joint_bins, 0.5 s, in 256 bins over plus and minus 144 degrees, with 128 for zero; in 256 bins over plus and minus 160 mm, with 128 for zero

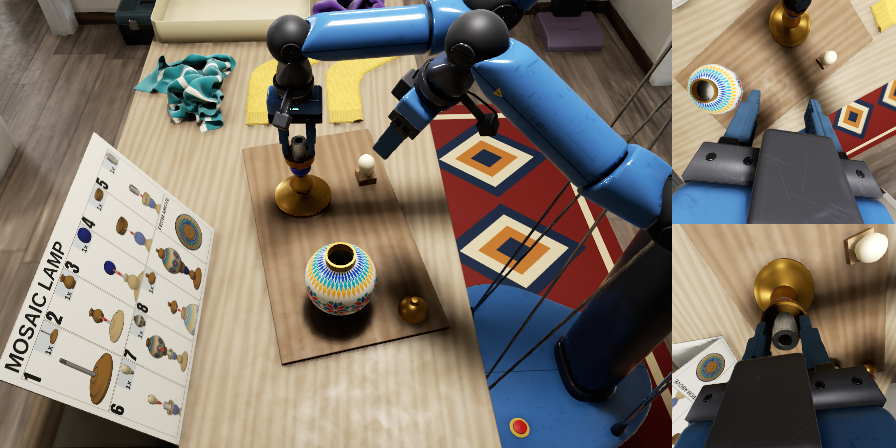R joints -3 26 62 0 -88 95, 591 -192 156, 0 0 -100, -100 3 0, 38. L joints -39 3 115 0 -91 0, 431 -64 285, 34 -27 -90, -62 -78 0, 56. Torso joints 827. Base. Camera 545 563 848, -2 -63 -78, -100 4 0

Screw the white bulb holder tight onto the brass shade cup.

128 128 128 128 128 71 102 128 128 128 128 128 128 152 128 128 128 128
